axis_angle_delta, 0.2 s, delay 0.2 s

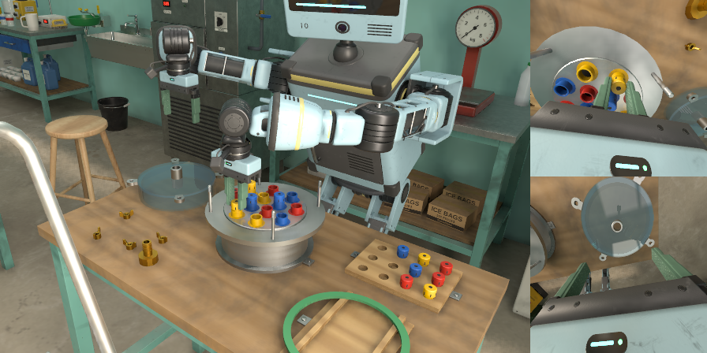R 444 -338 1096, 0 0 -100, 0 -100 0, 110. L 599 10 994, -1 -1 -100, 1 -100 1, 25. Base. Camera 1315 649 1522, -71 -55 -43, -62 79 1

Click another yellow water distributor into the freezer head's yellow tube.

right position: 0.0 0.0 0.0
left position: 0.0 0.0 -2.2; gripper: 1.5
base: 0.0 0.0 0.0
